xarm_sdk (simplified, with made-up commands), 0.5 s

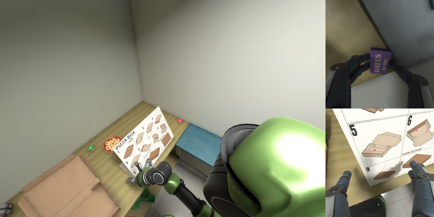R 417 -85 961, 67 0 -75, 14 -98 13, 126, tips 0 -75 145, 12 74 147, -12 73 147. L 648 609 879, 17 -5 -98, 25 97 0, 43, tips 0 30 145, 12 -31 147, -12 -29 146. Base. Head -33 41. Camera 103 -45 1699, 63 -41 -66, -54 -84 0
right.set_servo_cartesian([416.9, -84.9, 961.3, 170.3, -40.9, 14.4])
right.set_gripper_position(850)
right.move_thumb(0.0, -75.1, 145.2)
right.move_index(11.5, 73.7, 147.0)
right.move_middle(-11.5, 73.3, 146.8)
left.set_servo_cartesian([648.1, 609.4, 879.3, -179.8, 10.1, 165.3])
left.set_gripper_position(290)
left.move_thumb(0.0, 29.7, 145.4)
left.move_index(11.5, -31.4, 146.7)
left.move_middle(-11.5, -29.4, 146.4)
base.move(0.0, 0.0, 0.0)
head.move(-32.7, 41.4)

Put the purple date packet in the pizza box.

right.set_servo_cartesian([417.0, -84.6, 961.4, 170.2, -40.8, 14.4])
right.move_index(11.5, 73.6, 147.0)
right.move_middle(-11.5, 72.9, 146.8)
left.set_servo_cartesian([647.8, 609.8, 877.9, -179.9, 10.1, 165.3])
left.set_gripper_position(164)
left.move_thumb(0.0, 19.8, 143.1)
left.move_index(11.5, -24.5, 145.2)
left.move_middle(-11.5, -22.0, 145.2)
